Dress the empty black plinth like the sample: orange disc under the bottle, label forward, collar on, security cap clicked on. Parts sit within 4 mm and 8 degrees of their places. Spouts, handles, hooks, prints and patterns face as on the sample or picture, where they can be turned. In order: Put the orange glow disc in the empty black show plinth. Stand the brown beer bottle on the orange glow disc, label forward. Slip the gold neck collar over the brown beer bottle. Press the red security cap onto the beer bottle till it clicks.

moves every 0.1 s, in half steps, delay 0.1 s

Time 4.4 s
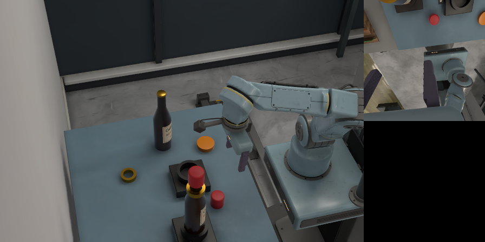C548 R534795492496600502467497594072e614766504

hold
B500497500
B500489500
B500477500
B500466500
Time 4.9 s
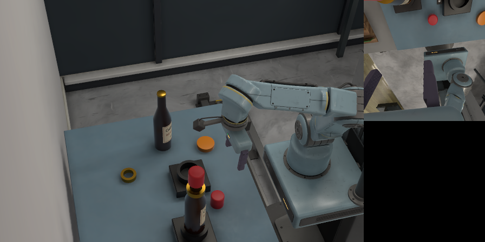C548 R533795496496600502467496594072e613766508

B500457500
B500448500
B500443500
B500439500
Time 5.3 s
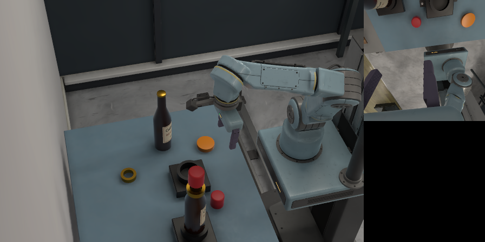C548 R528795518496600502467497594072e608766529

B500436500
B500436500
B500439500
B500443500
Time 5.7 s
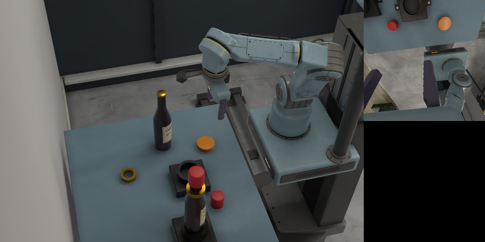C548 R521795544496600502467497594072e601766556

B500449500
B500458500
B500467500
B500478500
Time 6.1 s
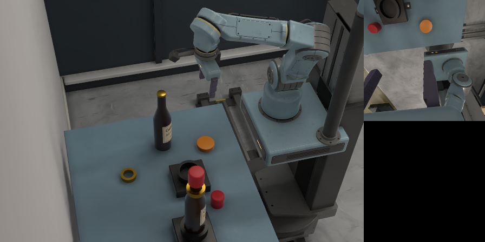C548 R517795564496600502467497594072e596766574

B500489500
hold
hold
hold
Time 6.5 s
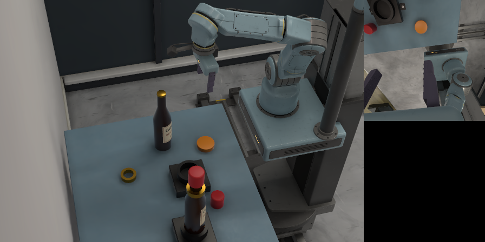C548 R516795565496600502467497594072e596766577

hold
hold
R503496503
R507496509500498500500
R512518518497492501500
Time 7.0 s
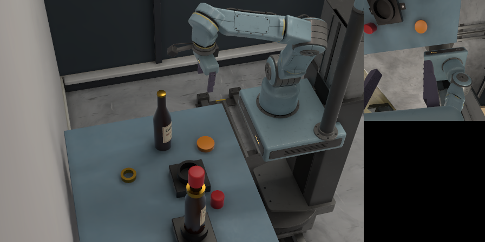C548 R517794566496600502466496594072e597766578

R516546524496486500500
R516572528493476501500
R516590530490468504500
R512592522490466504500
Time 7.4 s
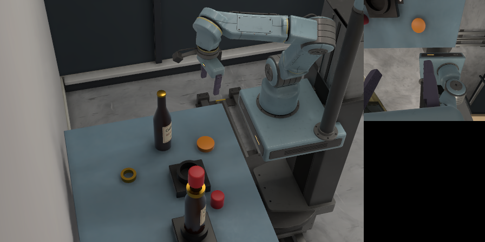C548 R520809572494600496451501587072e604766578

R505592513490464504500
R498590504489464506500
R496586498490464509500e493490512
R494584493490466509500e484490513
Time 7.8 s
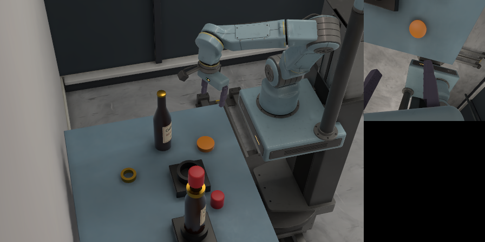C548 R521828574492599486429504571072e605765580

R491588490490464509500
R489588485490466509500
R488590482491466511500
R484590481491470511500
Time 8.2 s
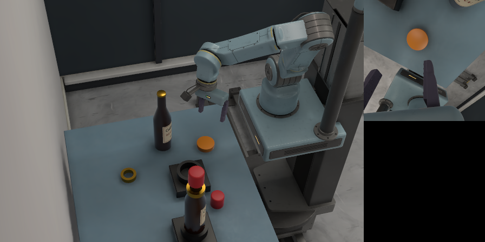C548 R518851570490596475412502547072e597764580

R485586479492474510500
R489564485495482507500
R496540490497490503500
R498518495499496502500
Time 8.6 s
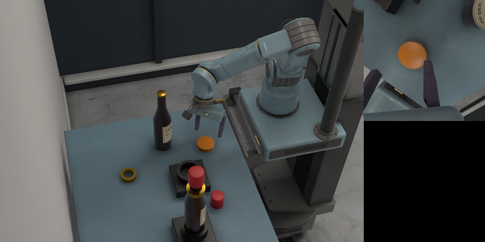C548 R516863567489595471407500536072e588767576

hold
hold
hold
R496508498498500499500
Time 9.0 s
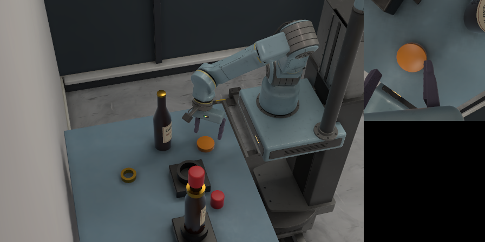C548 R516863567489595471407500536072e588767576

R492522499
R492538499
R496548498499500502500
R500540500e476516484
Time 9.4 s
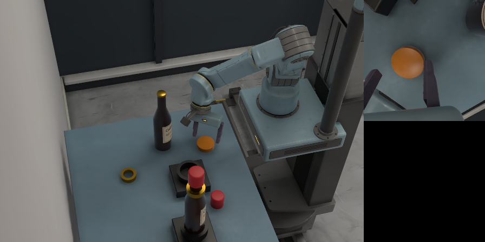C548 R515871567488595470407500536072e583771571

R502526501500500500460e483508493
R504512500500500500460e494504498
R506504496500500500460e503502499
R505500498500500500460e504500500
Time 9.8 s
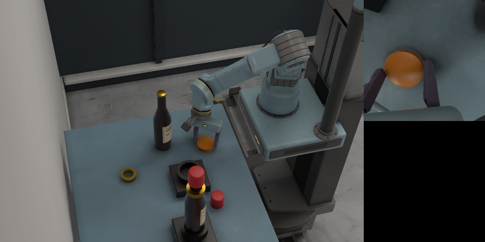C548 R516874567488595470407500536059e582772570

R502500501500500500490e502500501
R500500500500500500490
R500500500500500500490
hold
hold
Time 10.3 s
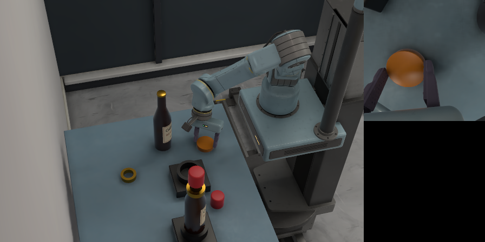C548 R516874567488595470407500536059e582772570

hold
R500488500
R498474499
R497450492
R492432482500502500500
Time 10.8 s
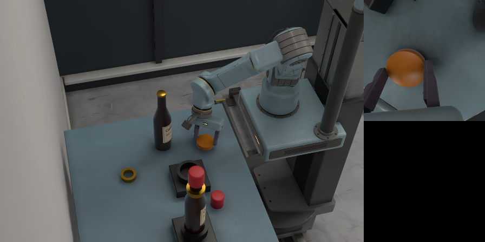C548 R515867566488595470407500536059e585770573

R487428462500504500500
R478434443500506500500
R470448427500506500500e511514479
R467464417500506500500e499526467
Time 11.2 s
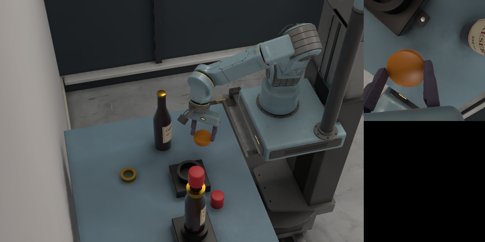C548 R510854552487595471408500540059e590770572

R466478410500506500500e492536458
R467488408497506501500
R469500418497504501500
R474510433
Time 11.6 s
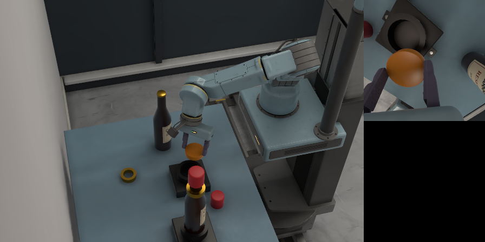C548 R503852534486595471410500544059e588779563

R483518456500502500500
R491520479
hold
hold
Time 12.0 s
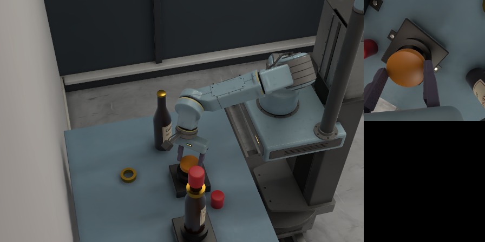C548 R502855529486595471410500544059e586784558

hold
R500500500
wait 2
R501510498499500497500
R502522496
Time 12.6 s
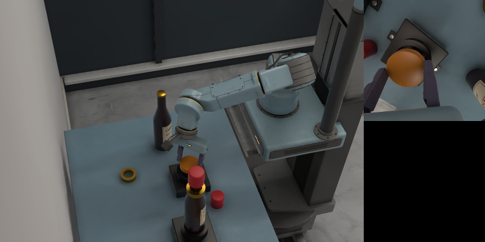C548 R502856529487595471410501544059e585784558

R501526498499500497500
R500524500
R499522502
R500518500
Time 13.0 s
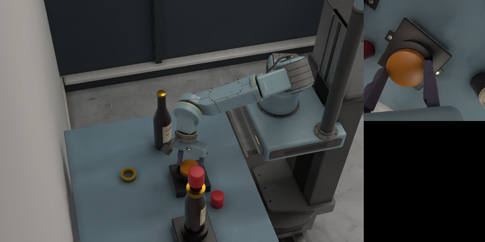C548 R502861529488595470410502544059e584786556

hold
R500502500
hold
hold
R500500500500500500513
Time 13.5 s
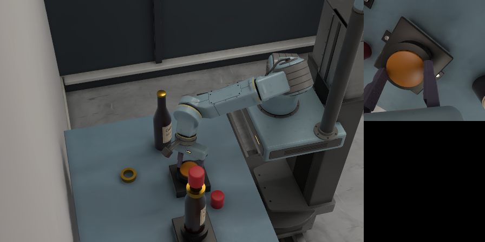C548 R502863529488595470410502544059e584787556

R497500501
R494500504
R491498505
R493488506
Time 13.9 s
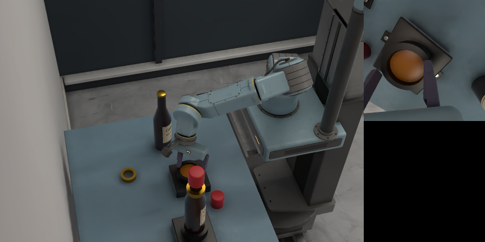C548 R501863530487595471410502544072e583787556

R500470506
R504440512500504500500e511468526
R504416517500508500471e518458535
R503400523500510500500e520458536
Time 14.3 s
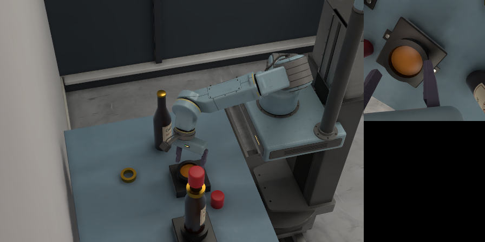C548 R501853532487595471411502546072e585781561

R502396527502512501500e521460539
R497398533502514501500
R493396538499516502500
R488398545499516502500
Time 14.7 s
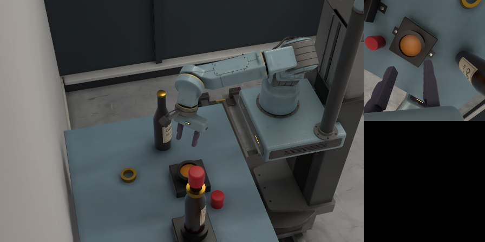C548 R501831538484595472416501554043e589773569

R481406551500514500500
R470416563500516500500
R461428573499516502500e473474539
R453446578501514503500e463478537
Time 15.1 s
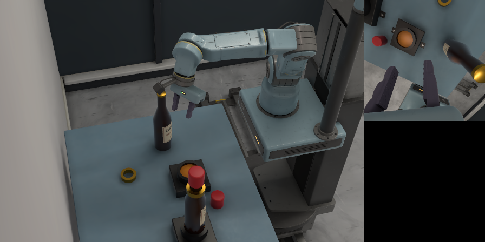C548 R494809552479594474424501565043e585767577

R446462579499512502500
R449488566499510502500
R458510550499508502500
R474526526
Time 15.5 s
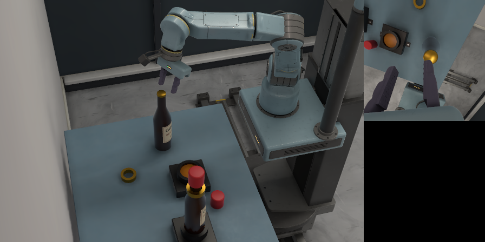C548 R484805566476594476429500570043e577765581

R488528508500502500500
R496520500
hold
hold
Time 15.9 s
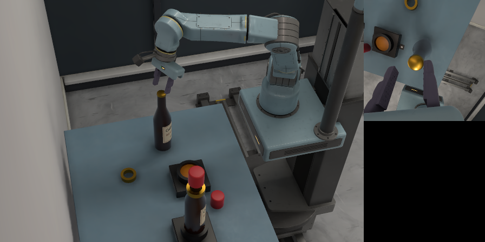C548 R482809568476594476430500571043e575767580

hold
hold
hold
R501512498
R500530496
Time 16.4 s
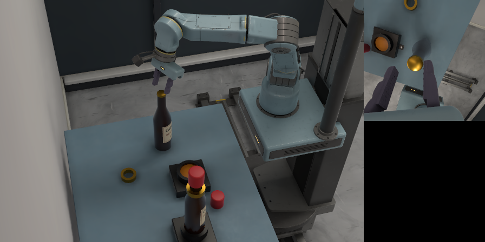C548 R482810568476594476430500571043e575767580

R500552496
R501564498e501512483
R500554500e501508487
R500532500502500501460e501506492
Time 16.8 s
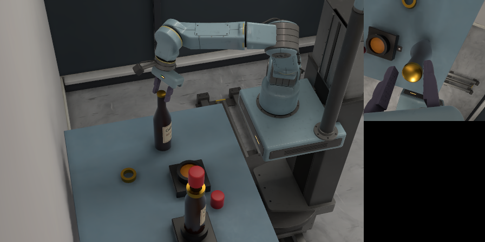C548 R482821567476594476430500571043e575769576

R503516499502500501460e502504494
R504504495500500500460
R503500497
hold
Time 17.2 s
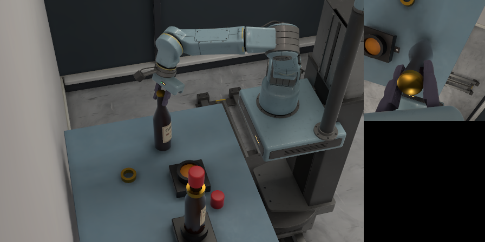C548 R482824567475594477430499571029e576770575

hold
hold
R500490500
R500478500
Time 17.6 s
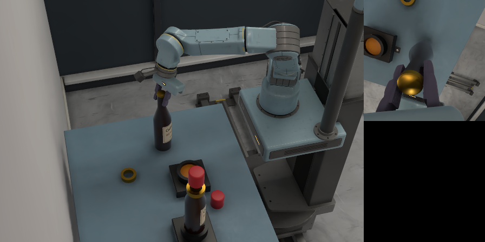C548 R482823566476594477430500571029e576770575

R503460497500496500500
R506444490500492500500
R515428474499486502500
R524422458497480501500
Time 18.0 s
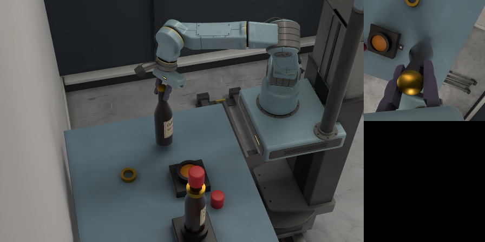C548 R484812564477594476426499567029e577767579

R533430440497476501500
R540440424499472502500e514490512
R547456413499472502500e514494504
R547464411498472499500e510500496
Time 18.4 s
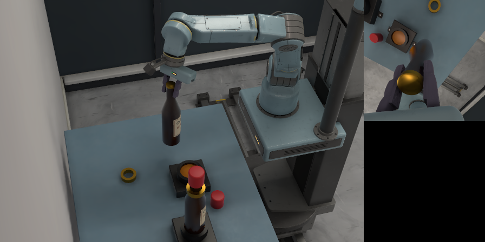C548 R494799546483594471413499549029e580765581

R547474413498472499500e508504490
R545482417500476500500e508508486
R538494434500482500500e509510484
R530504449500488500500e510508487
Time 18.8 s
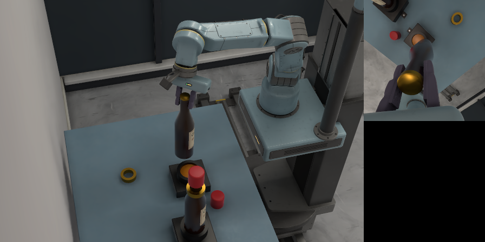C548 R502796531488594468406499535029e582766578

R519512469500492500500
R510512487
R501508498
hold
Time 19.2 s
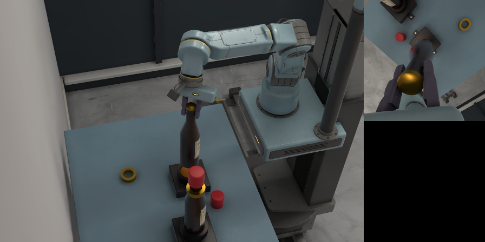C548 R505799526489594468405499531029e583767576

hold
hold
R502506501
R502516501
R502530501
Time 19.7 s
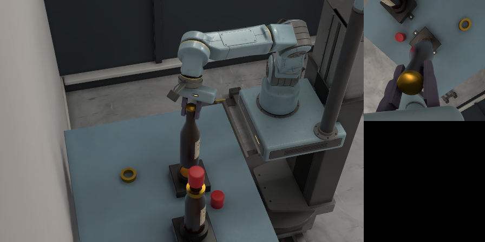C548 R505800526489594468405499532029e584768576

R500538500
R502534501
R502526501
R502516501
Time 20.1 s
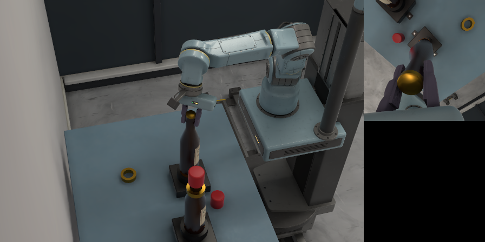C548 R505808526488594468405499532029e586769574

R500512500
hold
hold
hold
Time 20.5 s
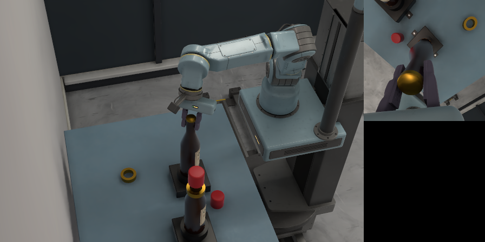C548 R505811526489594468405499532029e586769573

R499500502500500500515
R497500501
R493500501
R490500502500500500524
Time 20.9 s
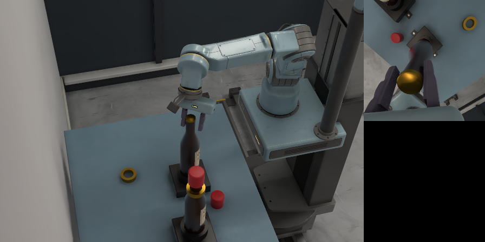C548 R504811526489594468405499532044e585769573

R493488506
R500472506
R502450510e493486523
R498434514
